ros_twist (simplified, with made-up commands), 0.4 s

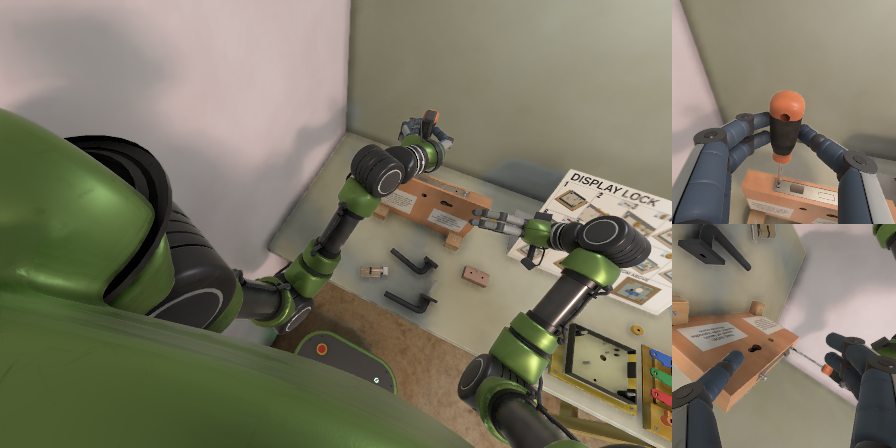R 547 -138 232, 6 91 -41, -47 39 79, 90, tips 0 -54 145, 12 53 147, -12 53 146. L 631 72 369, 95 14 -30, 14 -99 -1, 25, tips 0 22 144, 12 -20 146, -12 -20 146. Base. Camera 89 29 825, 43 22 -88, 46 -89 0

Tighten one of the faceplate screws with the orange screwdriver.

right_twist: {linear: {x: 0.000, y: 0.000, z: 0.000}, angular: {x: 0.00, y: 0.00, z: 0.00}}
right_gripper: {position: 0.089}
right_thumb: {thumb_x: 0.000, thumb_y: 0.000, thumb_z: 0.000}
right_index: {index_x: 0.000, index_y: 0.000, index_z: 0.000}
right_middle: {middle_x: 0.000, middle_y: 0.000, middle_z: 0.000}
left_twist: {linear: {x: 0.004, y: 0.011, z: 0.002}, angular: {x: 0.01, y: 0.01, z: -1.47}}
left_gripper: {position: 0.011}
left_thumb: {thumb_x: 0.000, thumb_y: 0.000, thumb_z: 0.000}
left_index: {index_x: 0.000, index_y: 0.000, index_z: 0.000}
left_middle: {middle_x: 0.000, middle_y: 0.000, middle_z: 0.000}
cmd_vel: {linear: {x: 0.000, y: 0.000}, angular: {z: 0.000}}
